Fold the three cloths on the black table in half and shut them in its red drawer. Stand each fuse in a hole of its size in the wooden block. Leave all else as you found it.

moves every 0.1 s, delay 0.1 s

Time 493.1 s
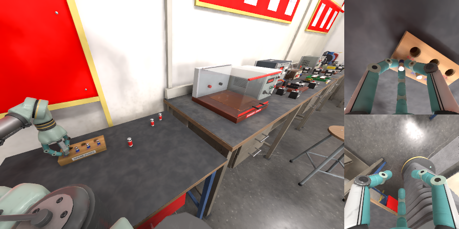C530 R605586267501600500433500426050t500467646i529516647m472517647e624511198 L371613353500600500497500600016t500516645i514491646m487492646e373560281 E540530

Lt500509501i508496500
Lt500505501m496497501
hold
hold
hold
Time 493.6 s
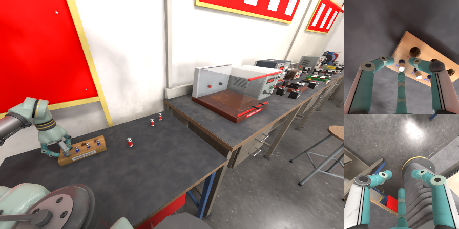C530 R605586267501600500433500426050t500467646i529516647m472517647e624511198 L371613353500600500497500600037t500527647i523487646m477486647e373560281 E540530

L500497499
L500493499
L500488499
L501484498
L501482498
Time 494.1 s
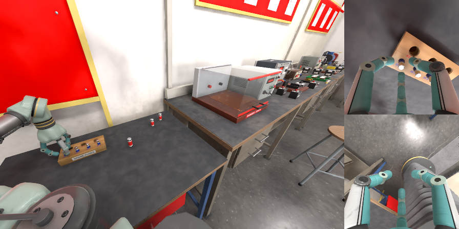C530 R605586267501600500433500426050t500467646i529516647m472517647e624511198 L371611353500600500497500600038t500527647i524487646m477486647e373559281 E540530

L501481498
L500485498
hold
hold
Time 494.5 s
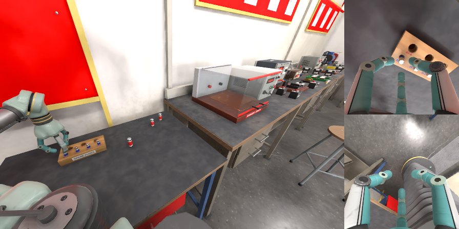C530 R605586267501600500433500426050t500467646i529516647m472517647e624511198 L371605353500600500497500600038t500527647i524487646m477486647e373556281 E540530

hold
hold
L503498499500497500500
L505497500500494500500
L510496501500490500500
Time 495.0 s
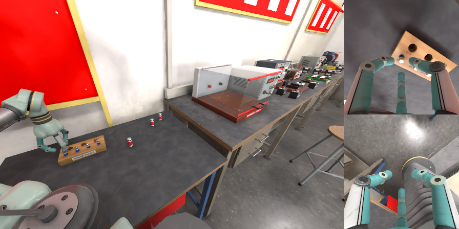C530 R605586267501600500433500426050t500467646i529516647m472517647e624511198 L371605353500600500495500600038t500527647i524487646m477486647e373555281 E540530

L514495503500486500500
L519494504500483500500e504506520
L524494506500480500500e505507522
L529495507500481500500e505509523
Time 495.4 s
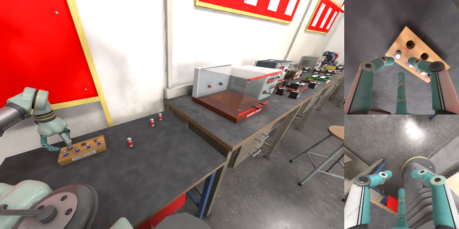C530 R605586267501600500433500426050t500467646i529516647m472517647e624511198 L375603355500600500480500598038t500527647i524487646m477486647e374556282 E540530

L533497508500482500500e505508525
L538498510500485500500e509509529
L544499512500488500500
L551499514500489500500
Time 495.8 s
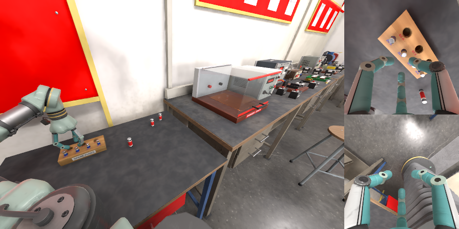C530 R605586267501600500433500426050t500467646i529516647m472517647e624511198 L386603358500600500462500592038t500527647i524487646m477486647e375558287 E540530

L556499516501490500500
L561499517500490500500
L564499518500491500500
L566499518500491500500e524504550
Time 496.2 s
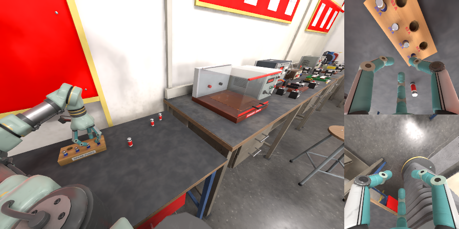C530 R605586267501600500433500426050t500467646i529516647m472517647e624511198 L404603363500600500451500587038t500527647i524487646m477486647e378560296 E540530

L567499518500491500500e528502552
L566499518500490500500e530500551
L563499518500490500500
L557499516501491499500
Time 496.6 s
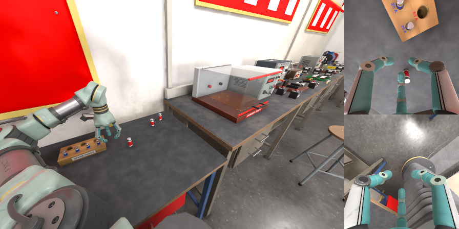C530 R605586267501600500433500426050t500467646i529516647m472517647e624511198 L425603370499600499443500582038t500527647i524487646m477486647e384561310 E540530

L550500513501493499500
L538504509501495499500
L528509506
L516513503
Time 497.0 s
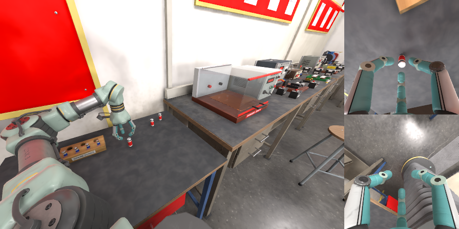C531 R606587268501600500434500425050t500467646i529516647m472517647e625511199 L439604373500600500435500576038t500527647i524487646m477486647e392559319 E540530

L508514501
L503513499
L501513498500500500500
L500512498
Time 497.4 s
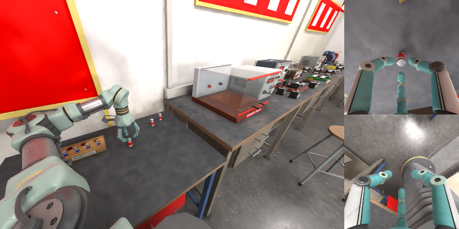C531 R606586268501600500434500425050t500467646i529516647m472517647e625511199 L442608374500600500435500576038t500527647i524487646m477486647e393559321 E540530

L500512498
L500510498
L500508498
L500505498
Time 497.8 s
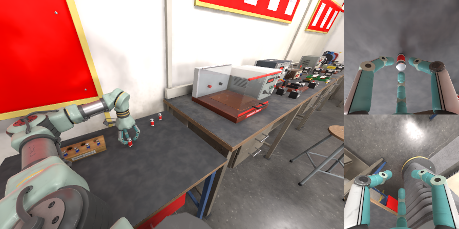C531 R606586268501600500434500425050t500467646i529516647m472517647e625511199 L442612374500600500435500576038t500527647i524487646m477486647e393559321 E540530

hold
hold
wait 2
L498499498t500495500i496502501m505503500
L497499497
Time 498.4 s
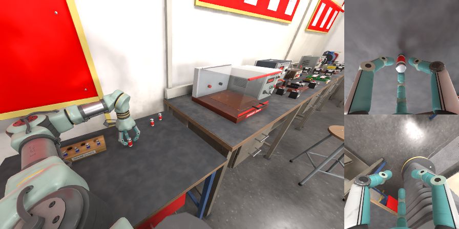C531 R606586268501600500434500425050t500467646i529516647m472517647e625511199 L442613374500600500435500576038t500527647i524487646m477486647e393559321 E540530

L497499497t500495500i496502500m505503500
Lt500495500i495503500m505503500
Lt500495500i495503500m505503500
Lt500495500i495503500m505503500
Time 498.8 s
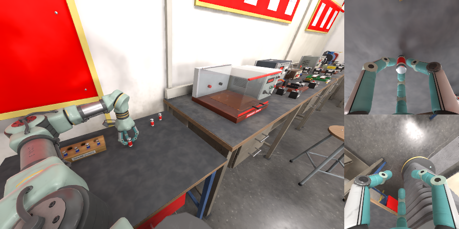C530 R605586267501600500433500426050t500467646i529516647m472517647e623511198 L442613375500600500436500577026t500521647i519489647m482489647e393559322 E540530

Lt500495500i495503500m505504500
Lt500499500i498501499m502502499
Lt500491495i488507493m513508492
Lt500483490i477513485m523513484
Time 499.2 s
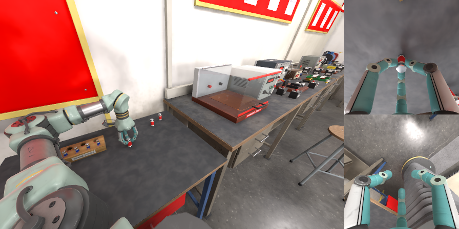C531 R606586268501600500434500425050t500467646i529516647m472517647e625511200 L441613374500600500435500576019t500517647i516491648m485491648e393559320 E540530

L500495498t500477486i471516479m529516478
L500487498i472516480
L498477499t500479488m527516480
L494470501
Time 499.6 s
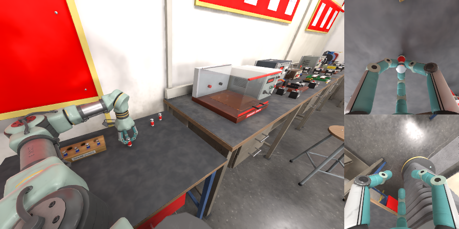C531 R606586268501600500434500425050t500467646i529516647m472517647e625511199 L441612373500600500435500576015t500515646i515492646m487492646e393559320 E540530

L483467505
L467467510
L453471512
L446478511
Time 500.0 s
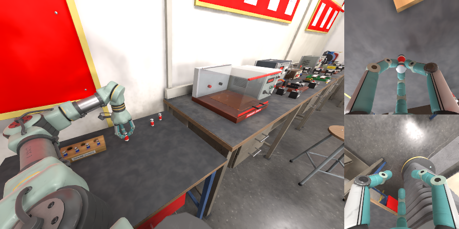C531 R606586268501600500434500425050t500467646i529516647m472517647e625511199 L436603375500600500435500576015t500515646i515492646m487492646e392558320 E540530

L443484509
L441488506
L440490502
L440493498
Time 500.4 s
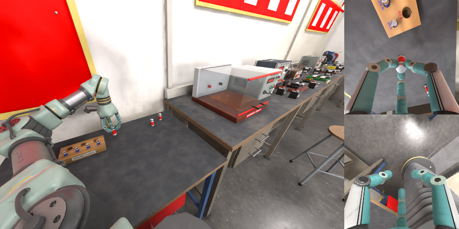C530 R605586267501600500433500426050t500467646i529516647m472517647e624511198 L420597381500600500436500577015t500515646i515492646m487492646e390558318 E540530

Re498499514 L441495491e492493487
L443497484e490489484
L445498478e488488480
L446499473
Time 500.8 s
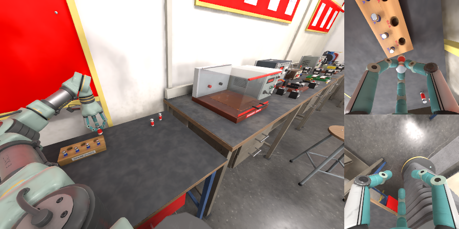C530 R605586267501600500433500426050t500467646i529516647m472517647e624511198 L401596379500600500436500577015t500515646i515492646m487492646e385556311 E540530

L446501471
L447504470
L450506471
L455508473
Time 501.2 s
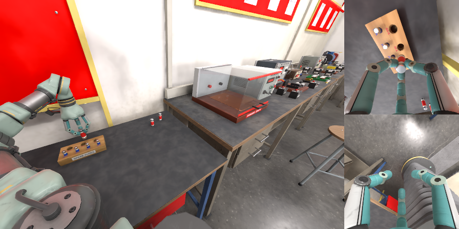C530 R605586267501600500433500426050t500467646i529516647m472517647e624511198 L383596371500600500436500577015t500515646i515492646m487492646e380553300 E540530

L463509478e496505492
L472512483
L482512489
L490511493
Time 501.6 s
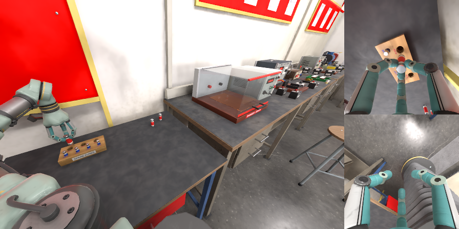C530 R605587267501600500433500426050t500467646i529516647m472517647e624511198 L370599365500600500436500577015t500515646i515492646m487492646e377554293 E540530

L496507496
L499504497
hold
hold
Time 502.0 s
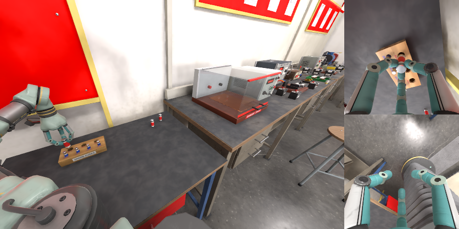C530 R605588267501600500433500426050t500467646i529516647m472517647e624511198 L368604363500600500436500577015t500515646i515492646m487492646e376557292 E540530

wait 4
L502499499
hold
hold
L501499498
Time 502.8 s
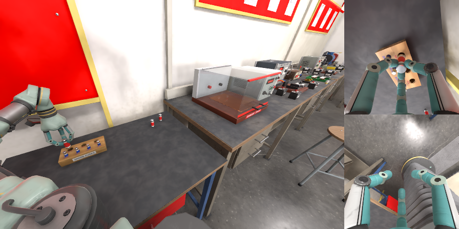C530 R605588267501600500433500426050t500467646i529516647m472517647e624511198 L368604363500600500436500577015t500515646i515492646m487492646e376557292 E540530

hold
Li473517479
hold
L501500498
L501503498
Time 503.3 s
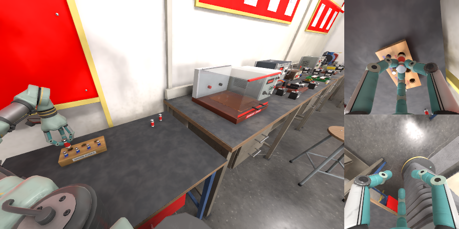C530 R605588267501600500433500426050t500467646i529516647m472517647e624511198 L368604363500600500436500577015t500515646i515492646m487492646e376557292 E540530

L501505498
L501506498
L501505499
L501505499
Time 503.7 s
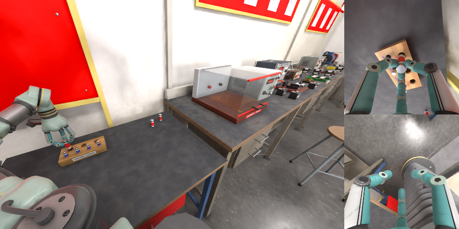C530 R605588267501600500433500426050t500467646i529516647m472517647e624511198 L368605363500600500436500577015t500515646i515492646m487492646e376558291 E540530

L501504499
L501504498
L500504498
L500505498
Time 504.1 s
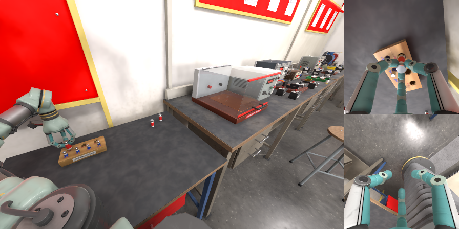C530 R605588267501600500433500426050t500467646i529516647m472517647e624511198 L368607363500600500436500577015t500515646i515492646m487492646e376559291 E540530

L500506498
L501506498
L501506498
L501506498
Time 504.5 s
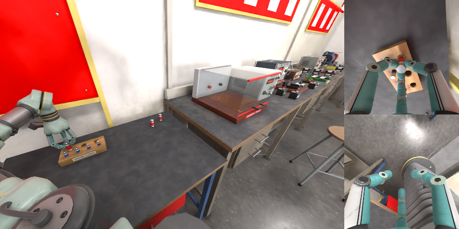C530 R605588267501600500433500426050t500467646i529516647m472517647e624511198 L368609363500600500436500577015t500515646i515492646m487492646e376559291 E540530

L501506498
L500506498
L500505498
L500504498
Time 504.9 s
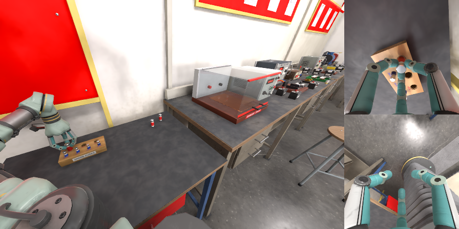C530 R605588267501600500433500426050t500467646i529516647m472517647e624511198 L368611363500600500436500577015t500515646i515492646m487492646e376560291 E540530

L501503498
L501502498
L501502498
hold
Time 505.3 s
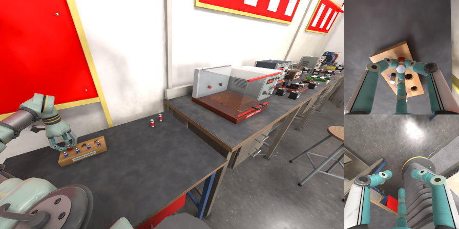C530 R605588267501600500433500426050t500467646i529516647m472517647e624511198 L368613363500600500436500577015t500515646i515492646m487492646e376561291 E540530

L501501498
L500502498
hold
L500503498
L500499498
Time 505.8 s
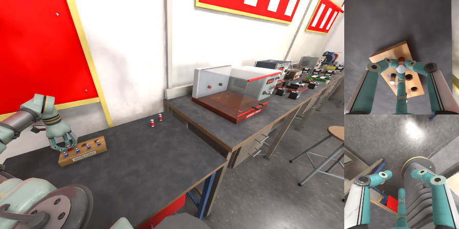C530 R605588267501600500433500426050t500467646i529516647m472517647e624511199 L368613363500600500436500577015t500515646i514492646m487492646e376561291 E540530

hold
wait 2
R500500498
hold
Lt500485492i480512488m520511488
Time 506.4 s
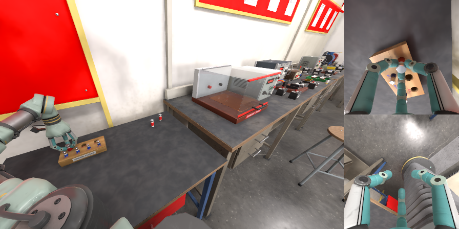C530 R605588267501600500433500426050t500467646i529516647m472517647e624511199 L368613363500600500436500577016t500516646i515492646m487492646e376561291 E540530

Lt500495498i494504497m506504497
Lt500501500i501500500m499500500
Lt500502500i502499500m498499500
Lt500503500i502499500m497498500
Lt500504500i503498500m496498500
Lt500509500i507496500m492495500
Lt500507500i506496500m493496500
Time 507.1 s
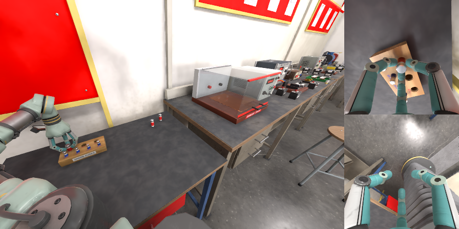C530 R605588267501600500433500426050t500467646i529516647m472517647e624511199 L368613363500600500436500577023t500520646i517490646m484490646e376561291 E540530

hold
hold
hold
hold
